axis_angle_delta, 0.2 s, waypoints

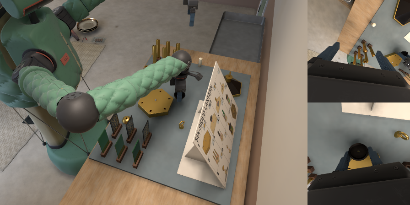R 752 -240 83, 1 0 -100, 0 -100 0, 54. L 823 126 281, 0 0 -100, 0 -100 0, 110. Base. Camera 674 -1022 918, -4 66 -75, 100 2 -3

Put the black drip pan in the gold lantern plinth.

right position: -8.7 0.0 3.8; rotation: -0.50 0.87 -0.08 0.5; gripper: 4.4
left position: 0.0 0.0 0.0; rotation: -0.53 -0.85 0.01 0.1
base: 0.0 0.0 0.0
